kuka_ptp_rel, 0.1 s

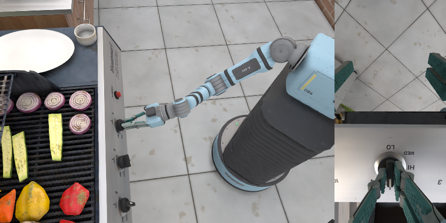R joints 31 31 78 -16 -57 44, 574 -552 821, 66 -66 -37, 71 71 0, 13. L joints 69 0 46 0 -114 0, 552 212 812, 0 0 -100, 0 100 0, 120. Torso joints 181. Camera 862 -208 1724, -42 -24 -87, -60 80 7

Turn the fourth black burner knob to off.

R: PTP_REL {A1 0.07, A2 -0.08, A3 0.00, A4 -0.13, A5 -0.13, A6 -0.10}
R: GRIP(34.0)
